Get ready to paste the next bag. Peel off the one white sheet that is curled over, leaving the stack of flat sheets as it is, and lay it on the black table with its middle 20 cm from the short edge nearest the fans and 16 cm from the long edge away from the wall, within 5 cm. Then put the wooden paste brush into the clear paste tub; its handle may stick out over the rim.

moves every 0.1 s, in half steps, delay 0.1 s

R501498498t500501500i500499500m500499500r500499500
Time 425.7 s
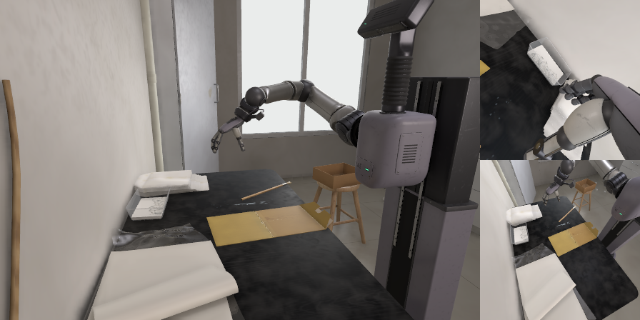C516 R490563498500600500401500484080t513490603i518589604m503590605r489590602e567516555

R503496479498490499500t500509501i500491501m500491500r500491500
R505492447495476497500t500511501i500486501m500488500r500488500
R508488419493464496500t500514501i500487501m500488500r500489500
R510486404491458496500t500512500i500488500m500488500r500488500
R512486397487458497500t500512500i500489500m500488500r500488500
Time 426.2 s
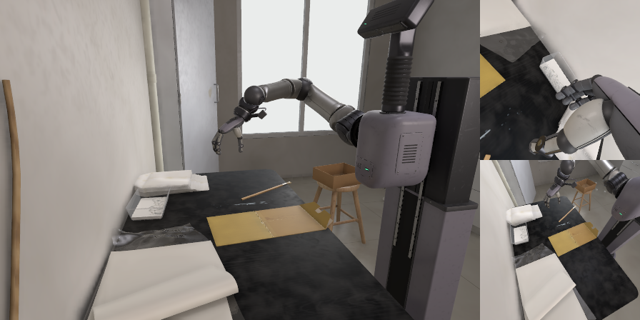C516 R491561488502600497405501469060t513503605i518574606m503577605r490577602e565514552

R514488395485458500500t500502500i500499500m500495500r500494500e465494468
R514490391484460500500t501512499i500495499m500497499r500494500e460500467
R516490388482460503500t500503500i500496500m500496500
R519492383480460503500t500504500i500496500m500495500r500496500
R520494379479462506500t500510499i500494500m500496500
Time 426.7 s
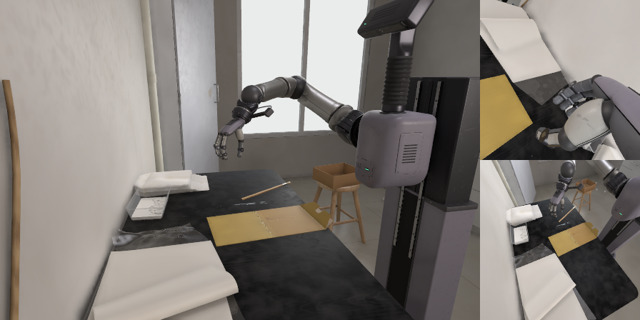C516 R495559461505599485422495438038t513514604i518564605m503566605r490565602e555512543

R519498377475466509500t502523494i500487497m500493498
R517502376474470511500t500498500i500501500m500499500e454514450
R517508376474474513500e455514446
R517512376475478515500m500503501e457510439
R513516387477484514500
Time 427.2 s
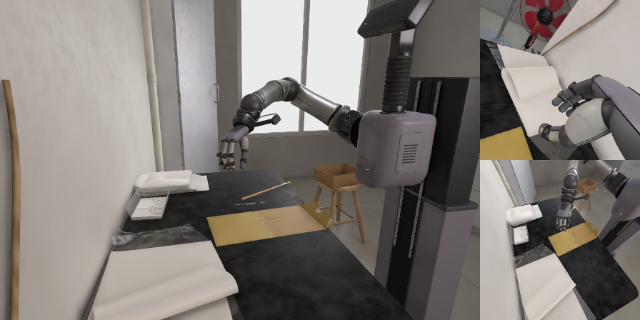C516 R498560433502595468439476424034t513516604i518563605m503563605r490564602e545514530

R513518408481490513500
R509520425485496512500
R511522433487498512500e499458428
R514526436490496511500e475524461
R510528444492498510500e454586491
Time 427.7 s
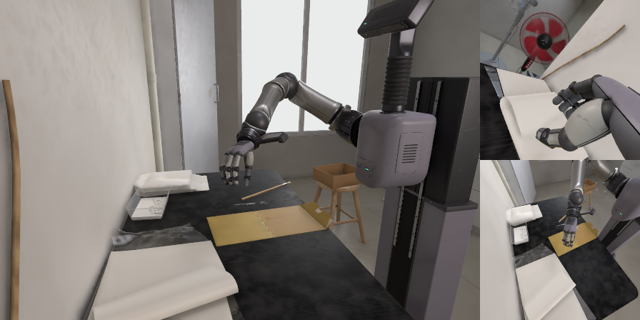C516 R501565414495590457446462425037t513514604i518564605m503564605r490564602e541510516

R500528452491504513500e451612503
R496526455491506515500e461604492
R504542443492510517500
R510564429495514522500
R511570433497514521500
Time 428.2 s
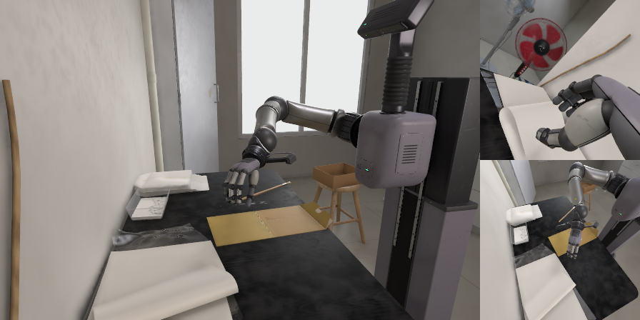C516 R501574402484587454448452429037t513514604i518564605m503564605r490564602e531535512

R510556452500512516500
R509540471501510512500
R509534481503508510500
R510532483505508509500
R516530475503506510500e506580478
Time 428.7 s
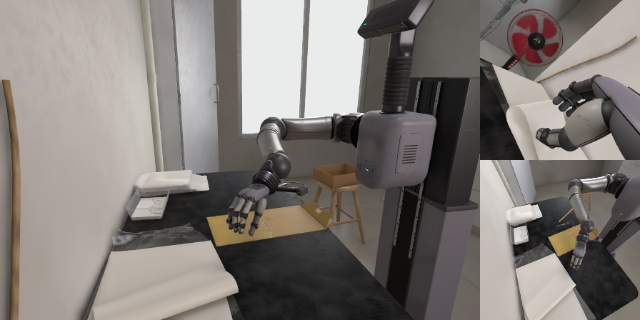C516 R502584395472585456447448433037t513514604i518564605m503564605r490564602e530547505

R509530481502506508500e524642481
R502524491503506505500e527628491
R495514503e520572497
hold
hold
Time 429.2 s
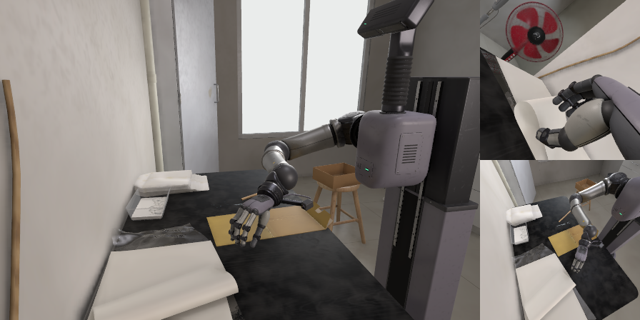C516 R503589392467585459447447434037t513514604i518564605m503564605r490564602e533568501

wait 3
R503498497
hold
hold
R502498499
hold
hold
R502500499
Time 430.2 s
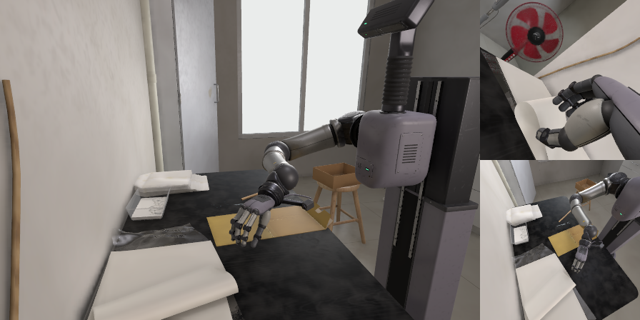C516 R503589392467585459447447434037t513514604i518564605m503564605r490564602e533568501

R507502496501496498500
R518504491503490497500
R533506483505482497500e499498496
R548510479505474495500
R564514475506466492500
R576514474506458490500
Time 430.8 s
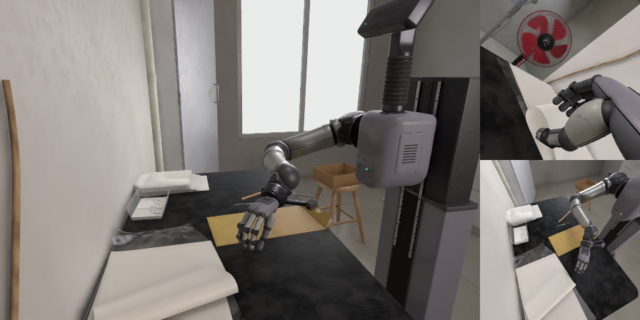C516 R510590389474587458454451426037t513514604i518564605m503564605r490564602e533567500

R586510473505454488500
R595508475503450487500e491468490
R602504477500448485500e493468487
R603498481496448485500e493464487
R599490484489452482500
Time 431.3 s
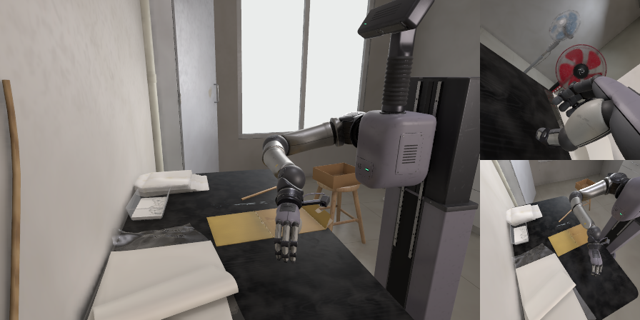C516 R528593384496589455477456413037t513514604i518564605m503564605r490564602e531561499

R590484488485458481500
R576478490482466480500e494450485
R560472490478476481500e496452485
R539470490477488483500e496452486
R514470490477502485500
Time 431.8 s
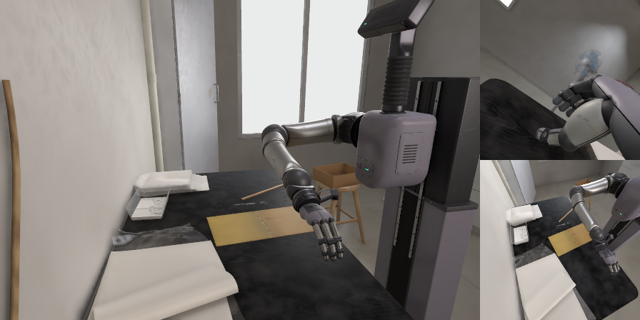C516 R549588381524581447497446416037t513514604i518564605m503564605r490564602e530549495

R491472490478512489500
R469478492480524493500
R447486494484536500500e503426481
R425496499491546505500e506440484
R409502508496550509500e507460494
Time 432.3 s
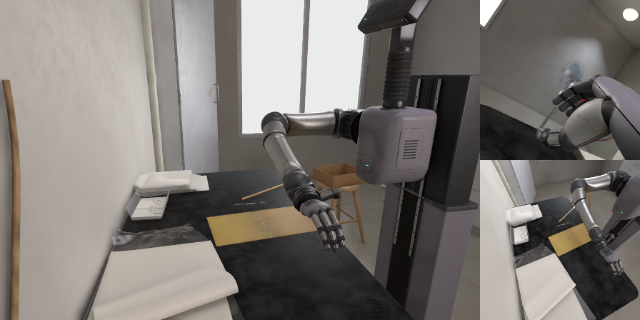C516 R545583378522571433485434426037t513514604i518564605m503564605r490564602e530540493

R402504520501552512500e508454492
R400512529508554514500e508458492
R402516536512552515500e509460494
R409516541515550517500e508468492
R419514544515544517500e509470494
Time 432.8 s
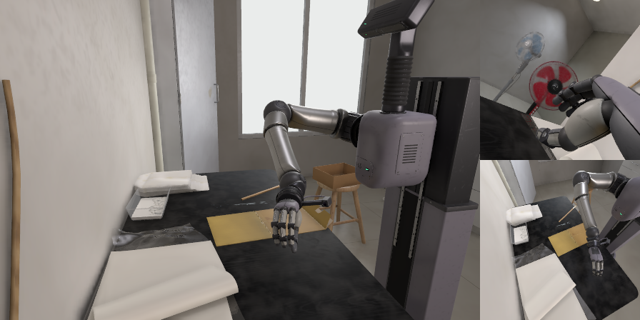C516 R520585384485573433462433436037t513514604i518564605m503564605r490564602e532529491

R431512545516538514500e508474492
R442510540514532513500e507478494
R459508532513524509500e505484497
R473504522508516506500
R487502512505508503500
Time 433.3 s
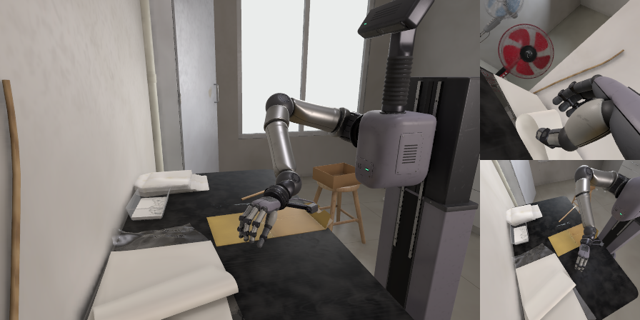C516 R506588393462576448453435440037t513514604i518564605m503564605r490564602e533525491

R495500505502504501500
hold
hold
R501502496
R492520479499500502500
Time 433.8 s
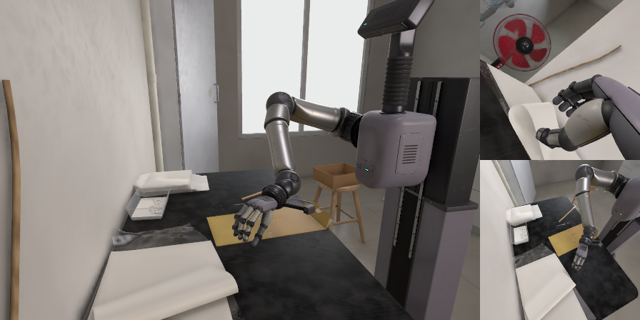C516 R504588394460577450452436440037t513514604i518564605m503564605r490564602e533525490

R481538461497500503500
R472552449497500503500
R470552448497500503500
R469542454
R469528461
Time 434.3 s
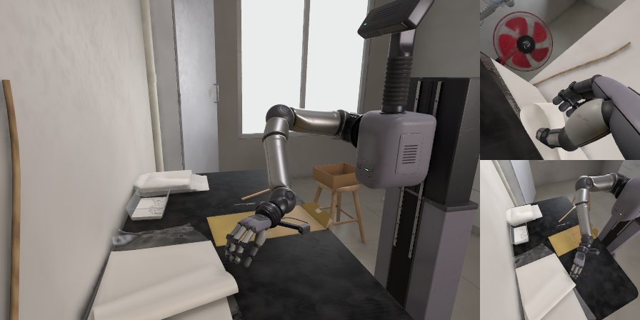C516 R498598385458575449453434442037t513514604i518564605m503564605r490564602e533536481

R466512466
R467504469498500501500
R470500473
R473498478
R484498486
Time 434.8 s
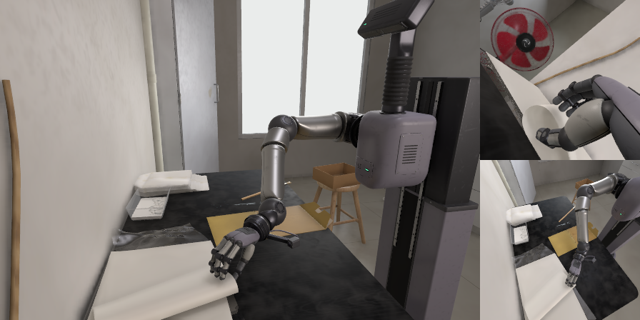C516 R491600378458574448453433442037t513514604i518564605m503564605r490564602e534541476

hold
R499498498
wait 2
Rt500506500i500495500m500495500r500495500
hold
Ri500494500m500495500r500495500
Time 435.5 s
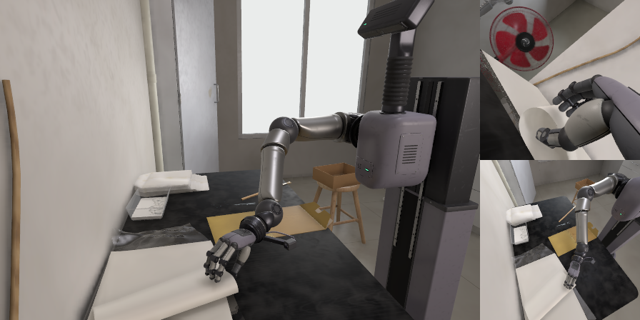C516 R490600377458574448453433442035t513515604i518563605m503563605r490563602e534543474

Rt500504500i500494500m500495500r500495500
Rt500504500i500494500m500495500r500495500
Rt500504500i500494500m500495500r500494500
Rt500504500i500494500m500495500r500494500
Rt500504500i500494500m500495500r500494500
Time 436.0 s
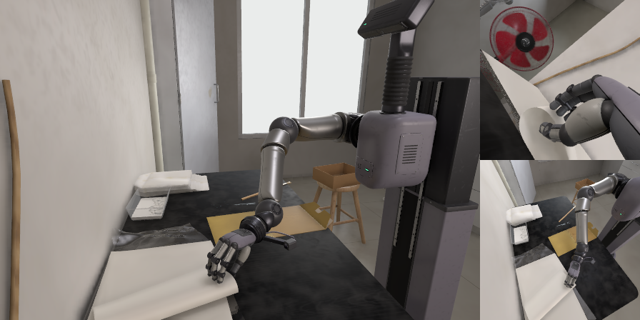C516 R490600377458574448453433442018t513523605i518553606m503554605r490554602e534543474

Rt500504500i500494500m500495500r500494500
Rt500505500i500494500m500495500r500494500
Rt499505500i500493500m500495500r500494500
Rt499505500i500493499m500495500r500494500
Rt500505500i500493498m500495500r500494499
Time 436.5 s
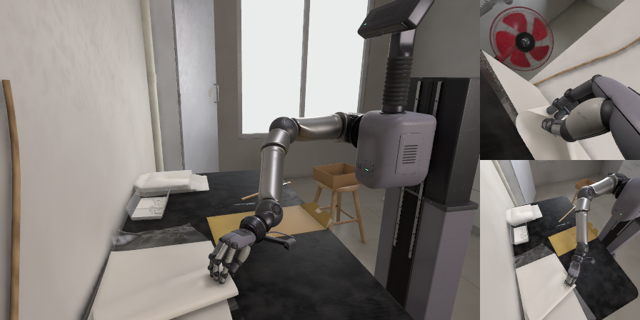C516 R490600377458574448453433442005t513529605i518545606m503547605r489546603e534543474

Rt500506500m500494500r500494499
Rt500507500m500494500
Rt500508499m500495499
Rt500506498i499499499m500499499
Rt501511496i499495498m500497498
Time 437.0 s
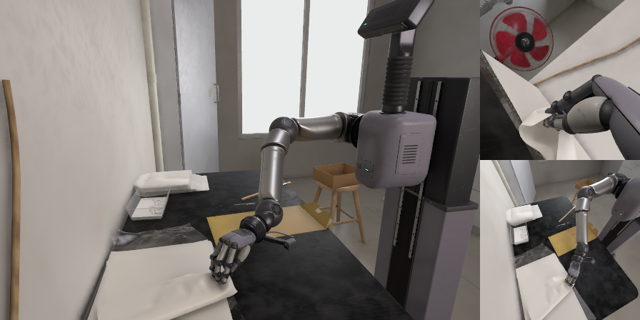C516 R490600377458574448453433442000t512532606i518542605m503541606r489539602e534543474

Rt501515495i499493498m501496498
Rt502516494i499492497m501495498
R502492499
R506480500
R513466503i499493497
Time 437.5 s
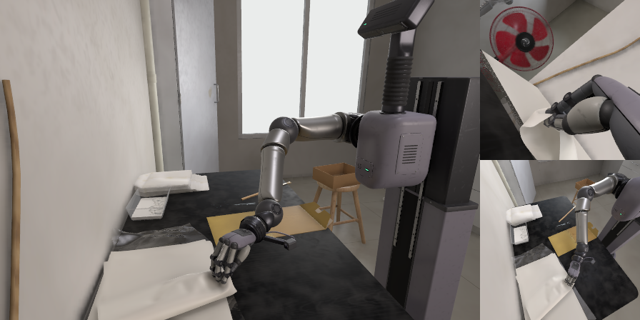C516 R490600377458574448453433442000t512533605i518541605m504540606r489539602e534542474

R524454504
R536450505
R547448504e504448514
R559450503e506450513
R571452502
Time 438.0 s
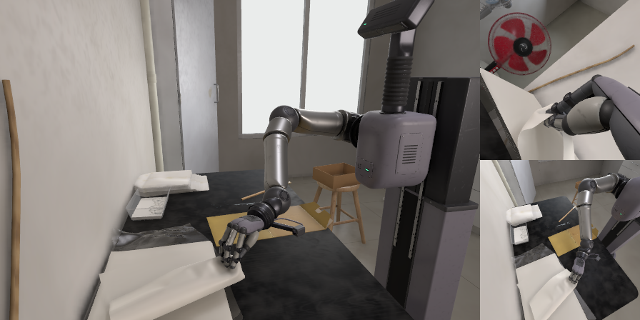C516 R497590378458574448453433442000t512533605i517541605m504540606r489538602e535531477

R582456503500498500500
R587456502
R589456501
R591458501500498500500
R575466501
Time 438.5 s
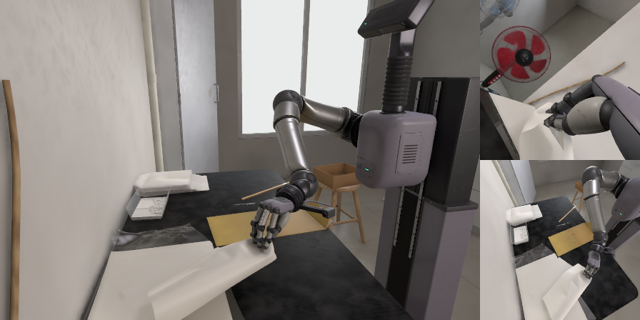C516 R513581378458574447453433442000t512533605i517541605m504540606r489538602e538521477

R544480501
hold
hold
hold
hold
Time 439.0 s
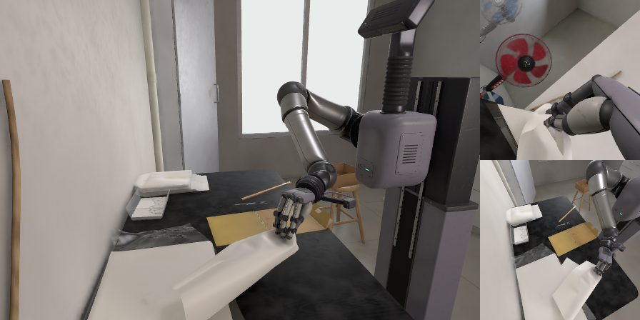C516 R522576379459574447454433442000t512533605i517541605m504540606r489538602e540516476

hold
hold
R500498500
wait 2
R543514505500498500500
R585528508500496500500e503510481
R615538511500494500500e508516467
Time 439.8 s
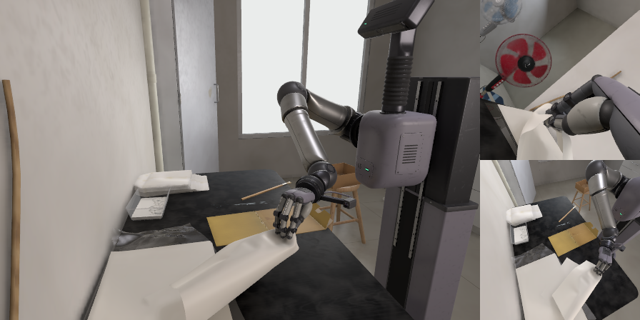C516 R526578379459574447454433442000t512533605i517541605m504540606r489538602e540517475

R621538511501494502500e510520458
R619540512e512528451
R615540511500496500500e501552458
R602542510500496500500e490576470
R586542510500496500500e484590479
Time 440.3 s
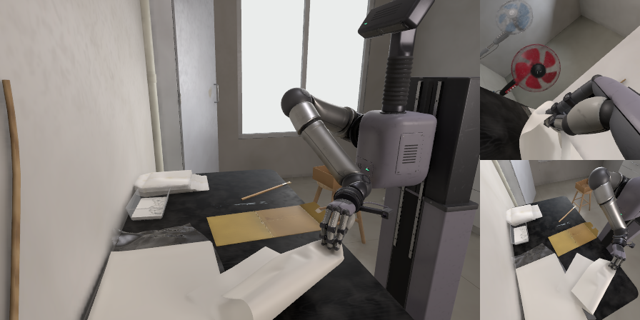C516 R550586381461574446457433440000t512533605i517541605m504540606r489538602e542522467

R569544509e490590480
R556544508e497586482
R552546507e502580483
R545544507
R530530504e506548490
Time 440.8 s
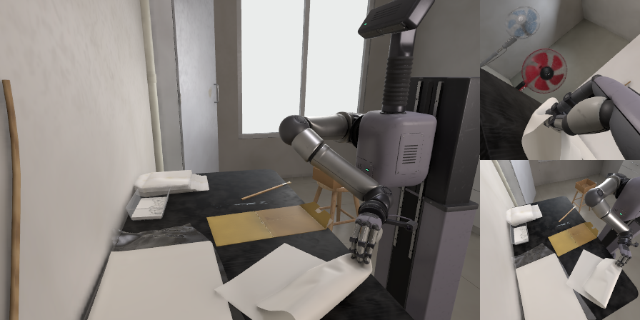C516 R567597383461574445458433439000t512533605i517541605m504540606r489538602e541545461

R515514502e500530500
Re497516505
hold
hold
hold
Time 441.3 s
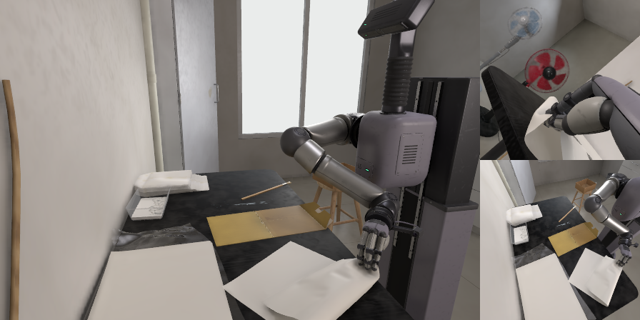C516 R570599384462574445458433439000t512533605i517541605m504540606r489538602e541549461

R503500505505506497500e497514505
R505500511510512491500e495532512
R508498514512516491500e494548516
R508498514512514491500e499548513
R505498511509510494500e499534511
R503500505
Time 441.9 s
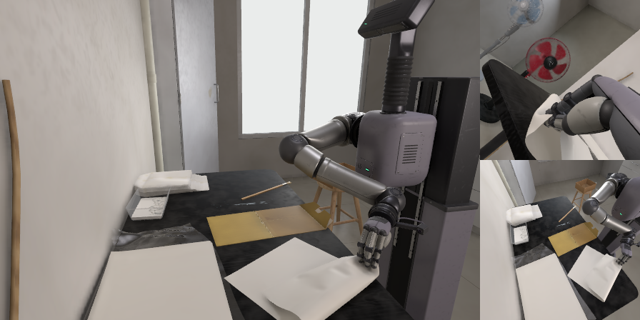C516 R571599386461579453450439439000t512533605i517541605m504540606r489538602e540555463

hold
hold
hold
hold
Rt501508497i500499499m499502499r499506501
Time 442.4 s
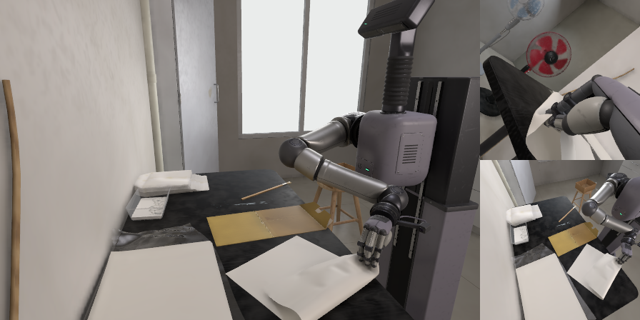C516 R571600387462581455447441439000t512533605i517541605m504540606r489538602e540558464

Rt501495499i500511501m499512500r499512501
Rt500486499i500516500m500516500r499517501
Rt501484499i500518500m500518500r500516500
Rt500488500i500513499m500511500r501511499
Ri500506500r501507499
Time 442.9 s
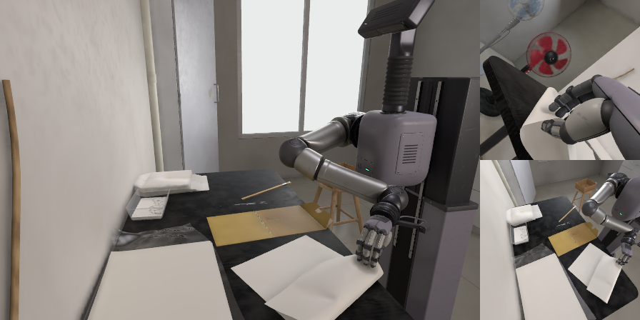C516 R571600387462581455447441439019t513523604i517554605m503555605r488554603e540558464

hold
hold
hold
Rt500501500
Re500484494
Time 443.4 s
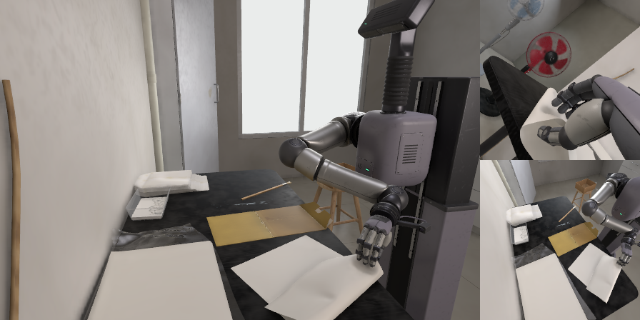C516 R571600387462581455447441439031t513517604i517561605m503560605r489561602e540558464

Re504466484
Re507456480
R508496506505500497500
R516494514510500491500e499496502
R522486519513500488500
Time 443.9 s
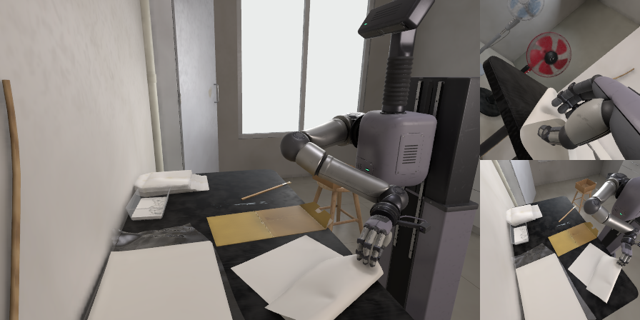C516 R571599387462581456447442438030t513518604i517561605m503560605r489561602e541551461

R521476517515500486500e497490505
R513456509519500485500
R502434499524500481500
R495418495525500479500
R492414494525500477500
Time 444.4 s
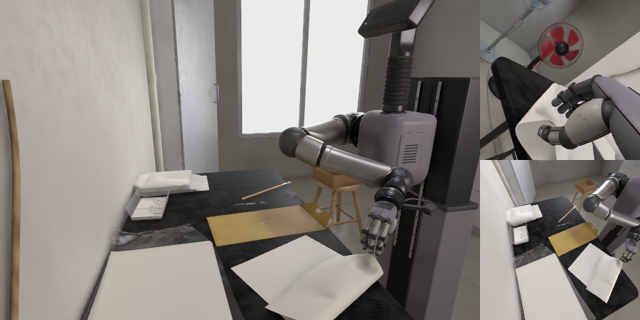C516 R575591390473591469441459431030t513518604i517561605m503561605r489561602e539547464

R495436495518500483500
R499466496510500491500
R499488498
hold
hold
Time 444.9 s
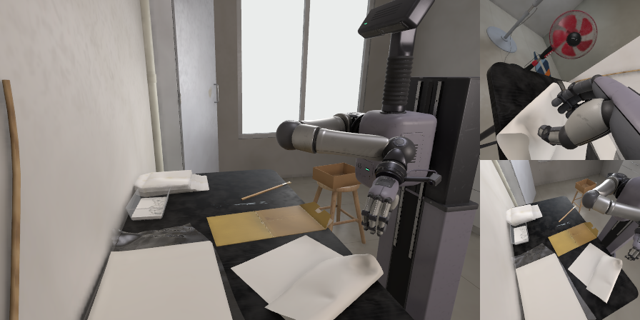C516 R574581390482596479437472427030t513518604i517561605m503561605r489561602e538544465

hold
hold
hold
R501502502
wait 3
Rt500499500i500501500
Rt500495501i500507501m500494496r500497499
Rt500485501i498517501m501484485r501484491
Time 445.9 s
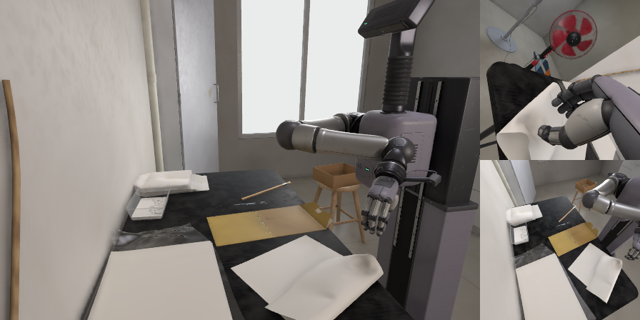C516 R574581390482596479437472427030t513518604i517561605m503561605r489561602e538544466

Rt500477500i496523499m502477470r502473473
Rt500477498i496521497m502484465r502476464
Rm501493476r501490468
Rm500499487r501499480
Rt500497499
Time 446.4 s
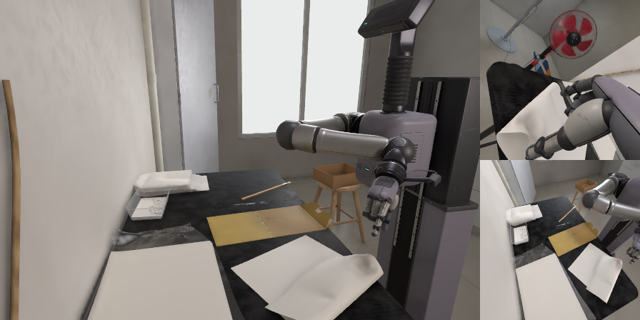C516 R574581390482596479437472427059t512491604i513588604m505537567r491533562e538544466

Rm500500497r500500496
Rr500500498
R484494508497496503500t500508500i499491499e486504524
R448484528487488507500t500513496i499483490e463502578
R413474548480480510500t500515490i500483488e450496631
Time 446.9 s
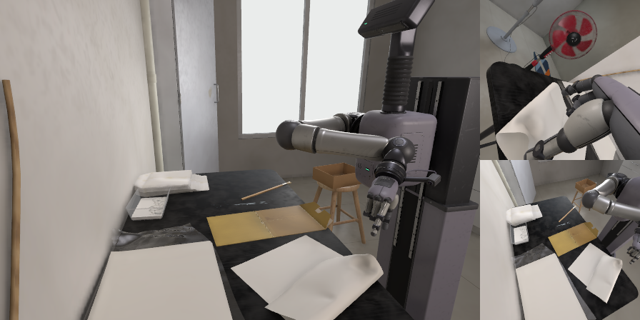C516 R573580391481596477439471427053t513494604i513583604m505537563r492534556e536544470

R396470561476476512500t500513487i501489489e454496663
R393468564475476515500t500511490i501490495e469502678
R394470561475476515500t501511495i501490499e489508683
R397470563474476513500t501510499e509510682
R400474566476476512500t501504500i501495500e529510670
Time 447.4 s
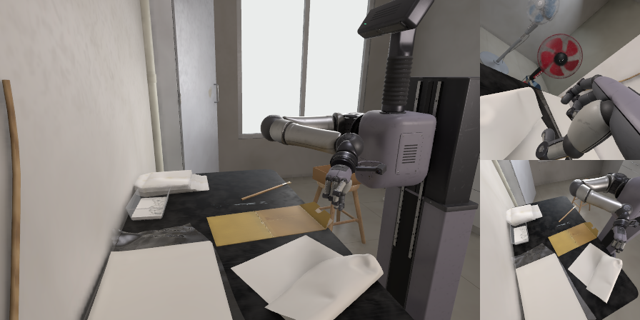C516 R552574402478588459454453424024t513513591i513563592m505537563r492534556e529544501

R405474571478474512500i500496500e544504656
R412478573482472511500
R422482579486472508500t500501500
R429484585489470507500t500504500
R441488588491470506500t500501499i500498499
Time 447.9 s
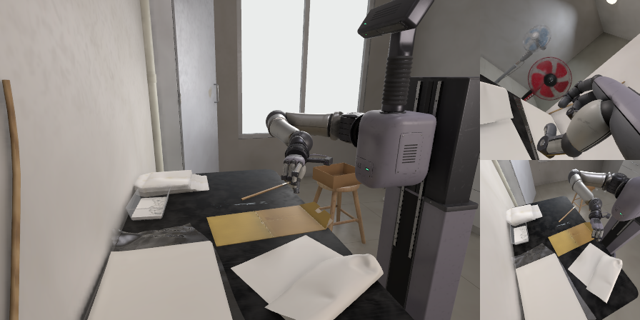C516 R529569419482579441476438425016t514518591i514557592m505537562r492534556e542541539

R448488592495468505500t500503499i501496499m500500498r500500498
R458490598497468503500t500500499i500499500m500499500r499500500
R466492606502468501500t500503499i500498499m500500499r500500499
R476500614506466500500t500501500i499502500m500500501r500500501
R484506620513464501500t500501501i500502500
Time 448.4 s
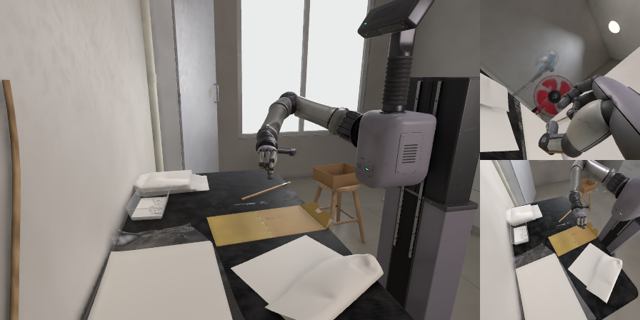C516 R519567441495576435497435424011t514521590i515554591m505536562r491534555e554524549

R491510622515462500500
R497514621516462500500
R500518618519464501500
R506522614521466503500e517492508
R511528611524468504500
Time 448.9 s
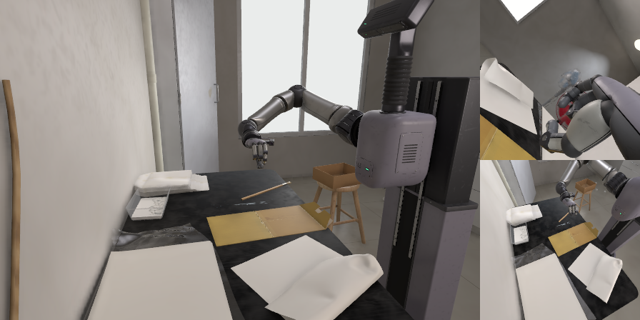C516 R517569469510582444519443420012t514522591i515557591m505536562r492534555e561521553

R516534607526470505500
R523540603527472509500
R529546602530472511500
R536552598530474513500
R542558594533476516500
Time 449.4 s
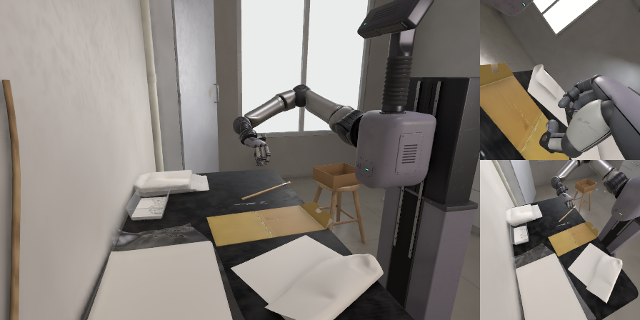C516 R522578494515592463540460418012t514522591i515557591m505536562r492534555e567522557

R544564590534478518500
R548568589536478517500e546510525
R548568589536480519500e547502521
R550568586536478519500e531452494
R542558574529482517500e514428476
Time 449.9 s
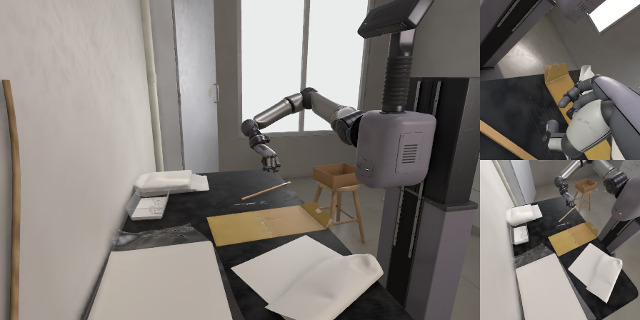C516 R532593516505599489557487419012t514522591i515557591m505536562r492534555e577523562

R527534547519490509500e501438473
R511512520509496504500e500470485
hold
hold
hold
